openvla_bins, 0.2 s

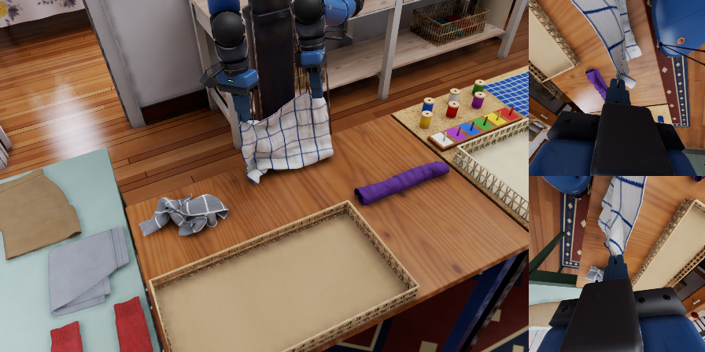R -52 -156 1080, 14 81 57, 80 25 -54, 2. L 144 -226 1132, 16 84 51, 24 -54 81, 2. Base. Camera 872, -7 -71 -70

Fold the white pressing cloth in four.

134 141 126 128 128 128 0 133 141 126 128 128 128 0 128 128 128
